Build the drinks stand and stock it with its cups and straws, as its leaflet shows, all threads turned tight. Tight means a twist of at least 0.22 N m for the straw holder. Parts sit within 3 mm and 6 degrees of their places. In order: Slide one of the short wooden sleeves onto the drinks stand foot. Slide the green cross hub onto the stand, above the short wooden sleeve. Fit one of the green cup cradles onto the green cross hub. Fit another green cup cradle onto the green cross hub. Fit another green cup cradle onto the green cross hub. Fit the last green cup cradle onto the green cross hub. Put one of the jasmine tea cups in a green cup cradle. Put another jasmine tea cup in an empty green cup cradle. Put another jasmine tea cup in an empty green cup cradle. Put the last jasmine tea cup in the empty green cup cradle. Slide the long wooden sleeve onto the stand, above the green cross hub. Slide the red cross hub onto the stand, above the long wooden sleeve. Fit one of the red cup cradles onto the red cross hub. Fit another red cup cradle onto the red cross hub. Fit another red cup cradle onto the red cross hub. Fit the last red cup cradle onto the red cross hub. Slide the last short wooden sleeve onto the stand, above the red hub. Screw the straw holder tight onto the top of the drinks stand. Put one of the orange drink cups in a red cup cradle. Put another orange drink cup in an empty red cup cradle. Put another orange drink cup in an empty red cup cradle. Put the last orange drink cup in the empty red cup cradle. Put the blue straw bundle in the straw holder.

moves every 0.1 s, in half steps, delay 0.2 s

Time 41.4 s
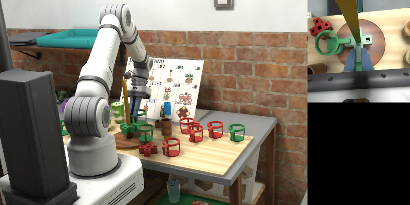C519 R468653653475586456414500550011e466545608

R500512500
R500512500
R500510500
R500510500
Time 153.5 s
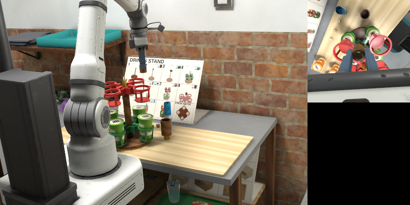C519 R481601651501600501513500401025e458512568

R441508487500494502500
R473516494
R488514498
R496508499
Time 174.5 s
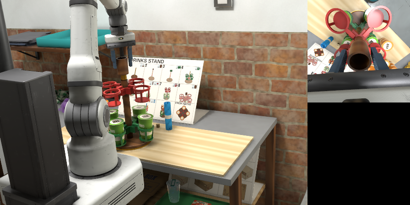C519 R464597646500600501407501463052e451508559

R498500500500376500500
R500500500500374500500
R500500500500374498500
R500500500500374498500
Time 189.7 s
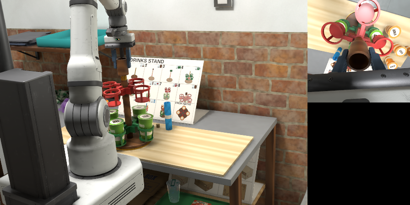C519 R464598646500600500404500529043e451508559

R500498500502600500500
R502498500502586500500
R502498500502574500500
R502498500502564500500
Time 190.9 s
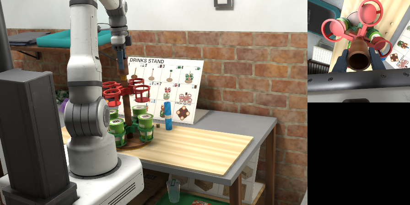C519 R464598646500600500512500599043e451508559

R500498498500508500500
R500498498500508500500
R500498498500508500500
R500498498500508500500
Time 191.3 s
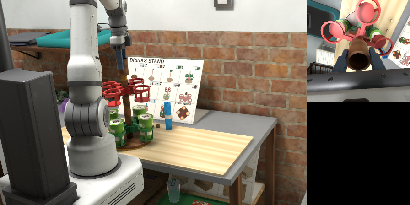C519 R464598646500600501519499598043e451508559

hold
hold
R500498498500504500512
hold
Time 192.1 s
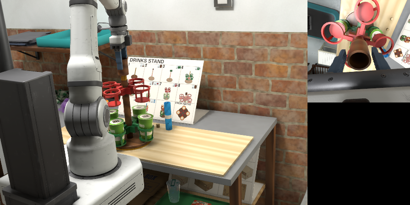C519 R464597646500600501522499597055e451508559

R498486500
R494482501
R485484506
R453504517500494500500
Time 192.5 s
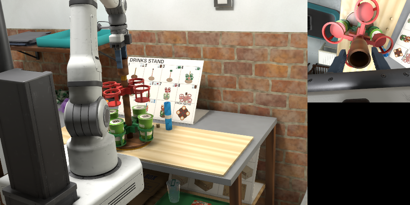C519 R464596646500600500523499597055e451508559

R421528531500488500500
R400550546500480500500
R398560560500476500503
R406566573500472500500
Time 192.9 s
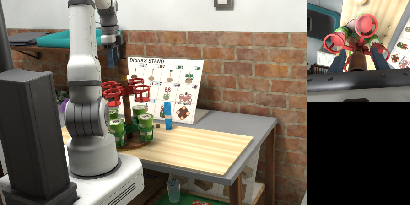C519 R453598650501600500518499598055e449509561

R415568584500472502507
R422570591500476502500
R427572594502480500506
R432578591502484500500
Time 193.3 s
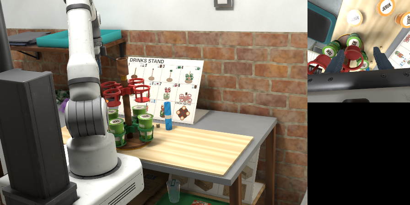C519 R434611666500600500499500600064e443516578

R435584585502486500504
R445596573502488500500
R457602560502490500500
R472596540
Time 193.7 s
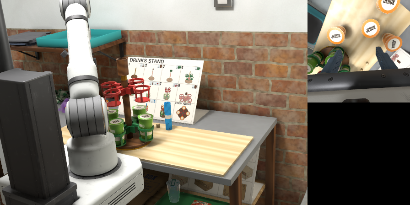C519 R420628683501600500488500599074e435531597

R484580524
R494562511
R497546506
R500528502
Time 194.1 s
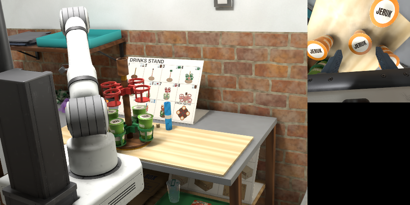C519 R415646691501600500484500599074e431545608

hold
hold
hold
R500510500
R500520500
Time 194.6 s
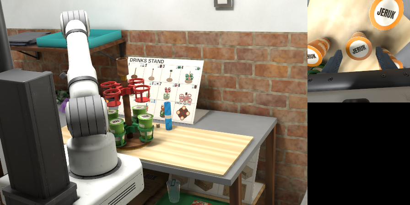C519 R415651691501600501484499599074e430548610

R500532498
R500534500
R500526500
R500514500500500502487
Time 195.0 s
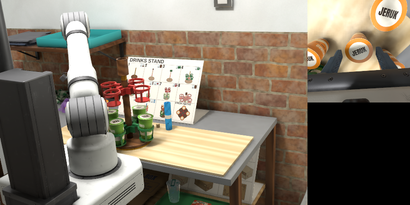C519 R415654691501600501484499599074e430550611

R500506500
R500502500500500500500
R500502500
hold
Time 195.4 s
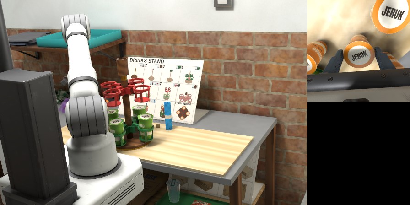C519 R415658691500600501484499599064e430552613

hold
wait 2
R500494500
R500482498
R500452498
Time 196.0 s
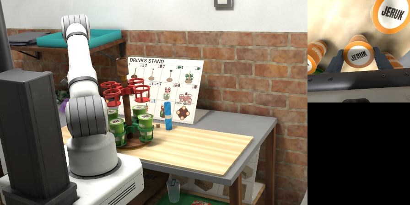C519 R415658691500600500484500599063e430552613

R503422496
R503396496
R505380495
R509370491
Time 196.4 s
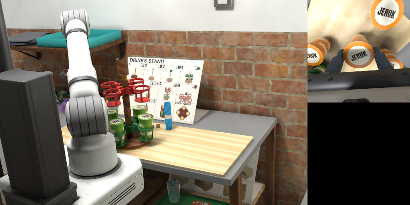C519 R415648691500600501484499599063e430548610

R515366484
R524368473
R532374464
R544388452
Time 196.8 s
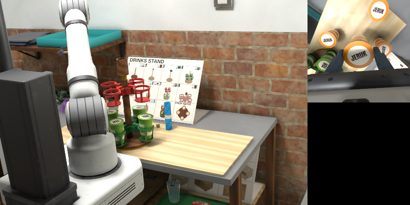C519 R417622688500600501484499599063e433537602

R556402438498502500500
R570416425498504498500
R577430416497508495500
R582454413497508495500
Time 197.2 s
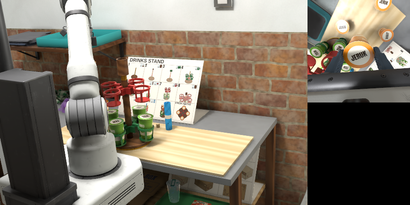C519 R427600678500600500485500599063e438524589

R579476417497506495500
R560498438
R536512461
R517518484
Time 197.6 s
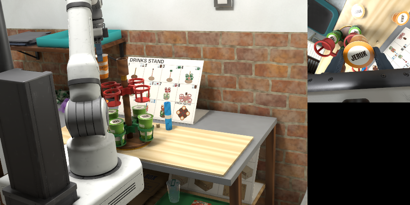C519 R441592662503600499489501599063e444514573

R507516493
R502508498
hold
hold
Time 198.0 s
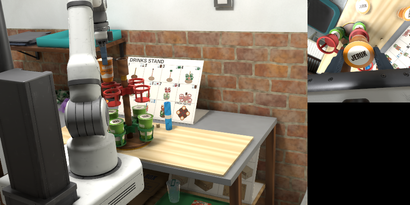C519 R446595657503600498490502599063e446512569

hold
R500506498
R500516498
R500528500498500500500
R500538500
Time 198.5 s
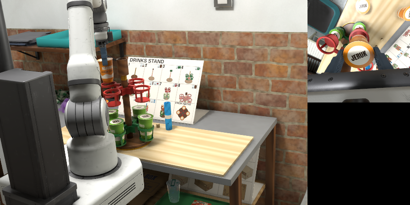C519 R446595657503600498490502599063e446512569

R500546500
R502544498
R502536498
R502528498
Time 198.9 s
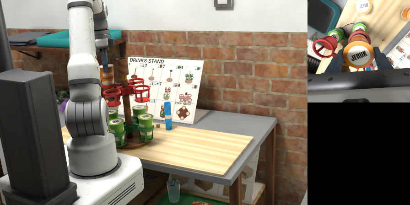C519 R446603657503600498490503599063e446513571

R500518500
R500508500498500498512
R498502500
hold
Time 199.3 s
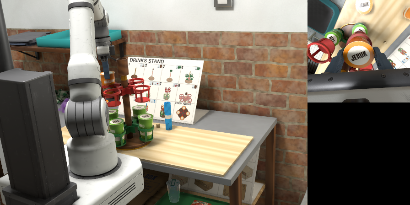C519 R447609657503600497490503599063e446514573

R500500498
hold
hold
R500500500
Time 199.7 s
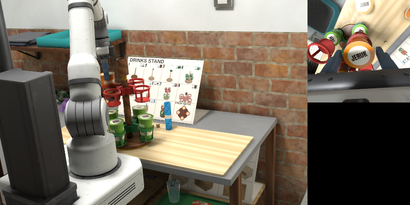C519 R446610657504600497490504599075e445514574

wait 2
R500492500
R500482500
R494472499
R484462500500498500500
R457446504502488498500
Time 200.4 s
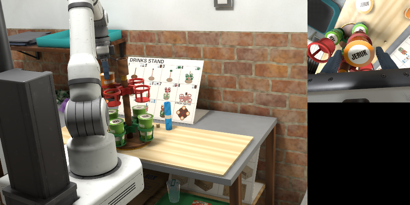C519 R446608657504600497490504599075e446514573

R434440506503476494500
R434466506505462493500
R448510508505454493500
R456564510507454493500
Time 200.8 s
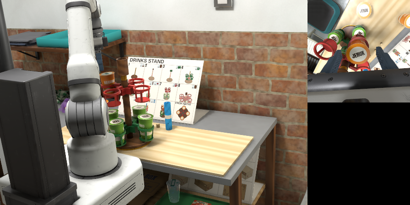C519 R439598658506600499482503598075e443512570

R452602511507460493500
R454624507505472495500
R465630505502482498500
R477632503502492500500
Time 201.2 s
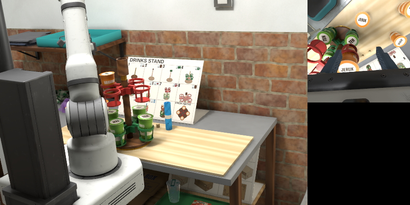C519 R430605659511599505456501590075e438514572

R486628502
R492604501
R496578501
R498558500
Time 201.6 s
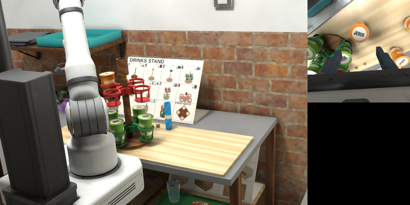C519 R423635661512599508446500584075e433521584

R498552498
R500532500
R500512500
hold
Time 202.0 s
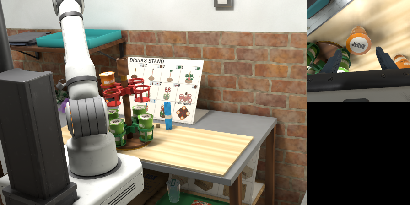C519 R422649661512599508446500584075e431527591

hold
R500508500500498500500
R500520500
R500532500
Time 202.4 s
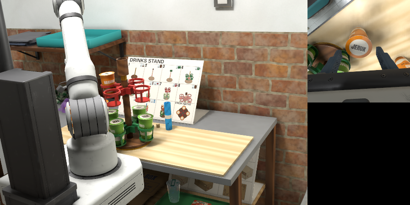C519 R422651661512599508446500584075e431527592

R500536502
R500528500
R500514500500500498486
R500504500
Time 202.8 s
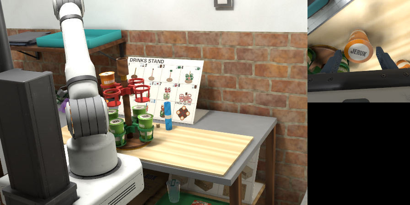C519 R422656661512599508445500584075e430530595

hold
R500502500
hold
hold
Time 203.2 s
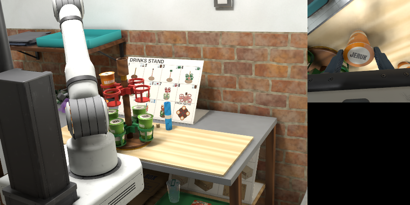C519 R422658661513599508445500584064e430531596

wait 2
R500494500
R500482500
R500450498
R501418496
R499386492
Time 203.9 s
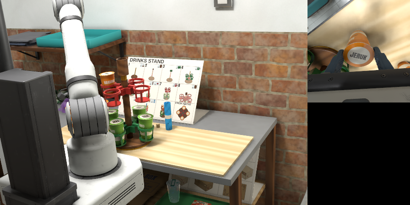C519 R422657661513599508445500584064e430531595

R500372488
R499364478
R503364464
R504372446
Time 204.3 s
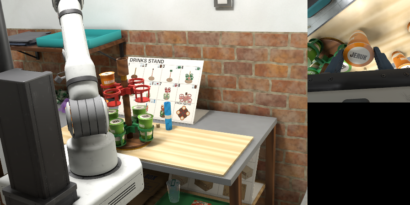C519 R422637659512599508445500584064e432521584

R508382430
R517396414502504500500
R528408407502508500500
R549426414502516498500
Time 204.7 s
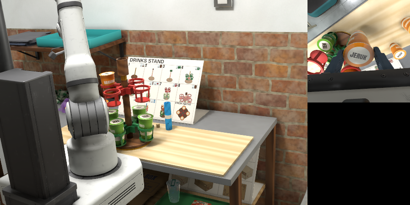C519 R423611649512599508445500584064e437510565

R575440434503520496500
R602460455504520499500
R616476471504516499500
R600494483
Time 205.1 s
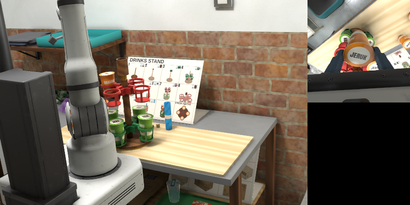C519 R432595632514599509453498588064e443504543

R568508494
R535516499
R516516498
hold
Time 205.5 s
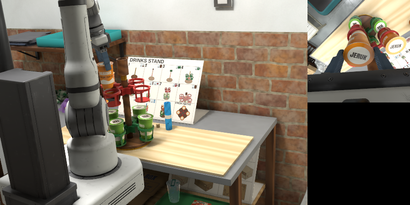C519 R451593628515598510460496591064e446503535

R502502500
hold
hold
hold
R500506500
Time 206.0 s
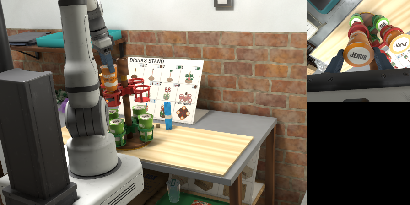C519 R453595628515598510460497591064e446503536

R500516500498500500500
R500528500
R500538502
R500544502
R502544502
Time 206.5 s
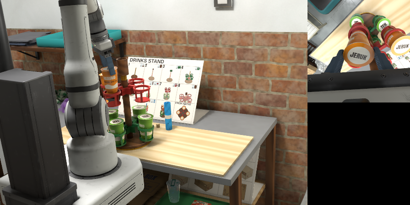C519 R453598628515598509460498591064e446504538

R502538500
R500528500
R500516500500500498500
R500508500502500498511
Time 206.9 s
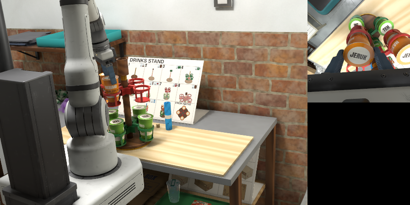C519 R454607629515598509460498591064e446504542

R500502500
hold
R500502500
hold
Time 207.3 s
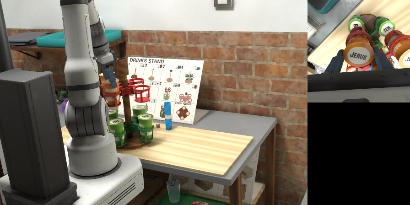C519 R454610628516598510460497591065e446504543

hold
hold
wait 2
R500492500
R500482500
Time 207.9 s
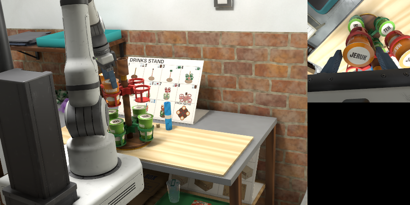C519 R454610628516598510460497591075e446504543

R496468501
R487460506
R462458523
R437464541
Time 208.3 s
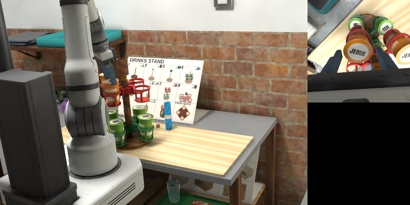C519 R453605629516598510460497591075e446504541

R410484561
R398506576500496500500
R398526588500484498500
R407538597501470496500
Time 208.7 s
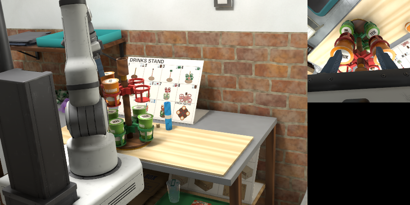C519 R439600638516598510459497591075e444505546

R426548606503456496500
R449554614503448496500
R476556622503446496500
R495558629505448495500
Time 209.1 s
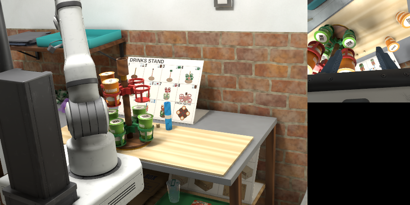C519 R422608658516598514440498580075e436511566

R511560631505452497500
R521560631505458497500
R528562627504464499500
R530568622504470499500
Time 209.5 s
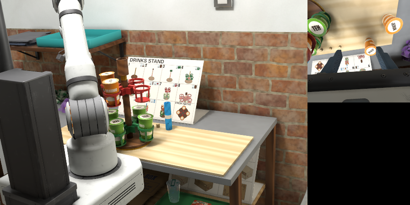C519 R421619684513597521416500554075e432523586

R530578610502478500500
R528586595502486500500
R522584570502492500500
R516574543
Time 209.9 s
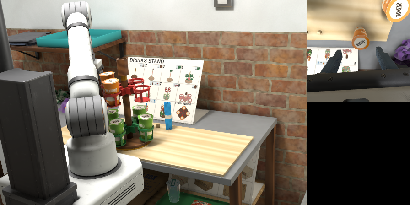C519 R426634707510597524408500538075e433541606

R509558522
R505546509
R503526505
hold
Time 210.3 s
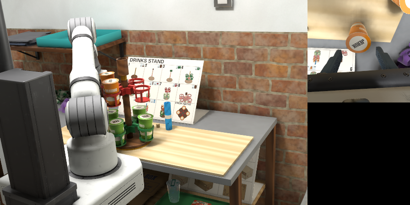C519 R428648715509597524407500536075e434555615

hold
hold
R500510500
R500522500
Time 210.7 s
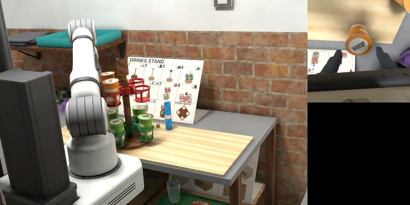C519 R429650716509596525407500536075e434557616

R500536500
R500538500
R500528498
R500514500500500498486
